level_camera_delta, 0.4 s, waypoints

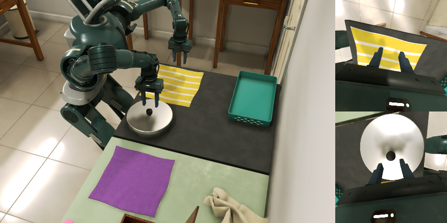R -97 951 1015, -2 99 -14, -97 2 25, 46. L 42 982 1375, 0 100 0, 94 0 -34, 44. Base. Camera 1057, -2 70 71, 100 2 0

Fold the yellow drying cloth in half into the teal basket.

R548509621513508497500 L500501500 B500500500
